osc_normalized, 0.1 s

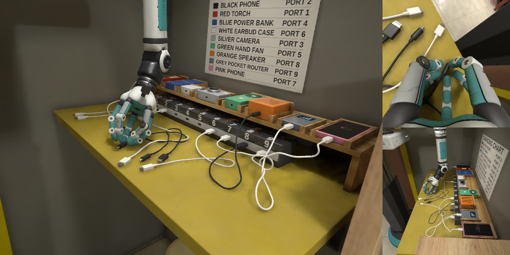R 326 -71 22, -57 -30 -76, -22 95 -20, 28, tips 0 -22 146, 21 -7 147, 13 19 146, -11 18 145, -19 -8 145. Base. Camera 27 -681 300, 62 71 -34, 77 -64 5

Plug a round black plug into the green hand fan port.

[0.005, 0.002, -0.010, 0.000, 0.000, 0.000, 0.80, 0.000, 0.008, 0.000, 0.000, 0.000, 0.000, 0.000, 0.000, 0.000, 0.000, 0.000, 0.000, 0.000, 0.000, 0.000, 0.000, 0.000, 0.000]
